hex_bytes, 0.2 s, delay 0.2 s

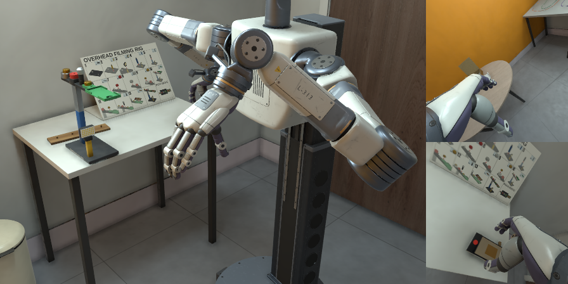R -73 764 1943, -6 100 -4, -53 1 85, 74, tips 15 2 124, 24 91 126, 6 91 125, -10 40 66, -22 39 59. L -30 407 746, 0 100 0, 84 0 54, 96, tips 15 12 123, 21 -106 124, 4 -106 125, -13 -107 122, -28 -104 102. Base. Camera 841, 0 45 90, 100 0 0

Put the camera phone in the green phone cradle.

7ED80B8198047EA7FD3B5800800800800800800800800800800800800800800800800800800800800800000800800800800800800800800800800800800800800800800800800
